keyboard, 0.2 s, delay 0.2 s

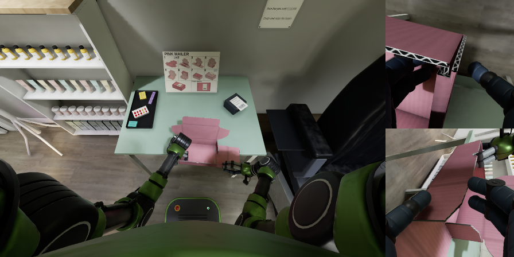R 191 875 238, -93 31 19, -27 -94 20, 40, tips 0 -29 145, 12 28 146, -12 28 147. L -77 917 316, 20 98 -1, -98 20 0, 40, tips 0 29 145, 12 -28 146, -12 -28 147. Base. Head 0 60. Camera 936, 0 87 50, 100 0 0

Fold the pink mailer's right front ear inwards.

L> d3 r29 e2 j1
